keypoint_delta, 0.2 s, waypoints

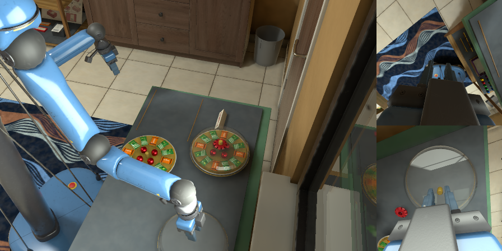R 25 1115 536, 16 98 -7, -37 0 -93, 28. L -338 1090 1332, 19 98 9, 51 -2 -86, 30. Base. Camera 1211, 0 74 67, 100 0 0

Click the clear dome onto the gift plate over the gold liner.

R500518501500501499500501499 L500500500 B500500500
